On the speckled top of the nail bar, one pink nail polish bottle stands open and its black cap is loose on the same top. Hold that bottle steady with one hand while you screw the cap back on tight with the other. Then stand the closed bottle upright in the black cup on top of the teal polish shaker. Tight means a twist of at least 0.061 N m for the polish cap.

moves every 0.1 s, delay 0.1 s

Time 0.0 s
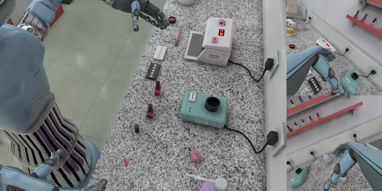C551 R460634304546552572582507443108t516523626i525655627m507655627r489656622l472656603e358664276 L506630435534549420418474449108t516477626i525345627m507345627r489344622l472344603e418615513

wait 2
Rr500488503l500497502
Rr499453501l502470515
Ri501500500r500421478l507429508
Rr501425450l509413473
Rr501457452l504441449
Rr501487476l502477458
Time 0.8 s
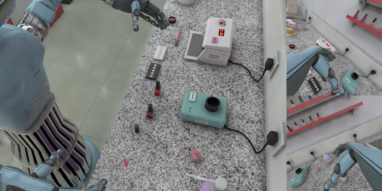C551 R460634304546552572582507443108t516523626i526655627m507655627r489576601l478584610e358664276 L506630435534549420418474449108t516477626i525345627m507345627r489344622l472344603e418615513

R500500500r501498492l501497481
Rl502499496
Rl502500497
Rr500500498l501500497
hold
Rl501500497 Lr500512503l500503502
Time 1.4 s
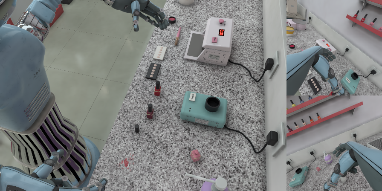C551 R460634304546552572582507443108t516523626i526655627m507655627r490563572l479561566e358664276 L506630435534549420418474449108t516477626i525345627m507345627r489344622l472344603e418615513

Lr499548501l502530515
Rl501500498 Li501500500r500579478l507571508
Lr501575450l509587472
Lr502542453l504559448
Lr501513472l502523458
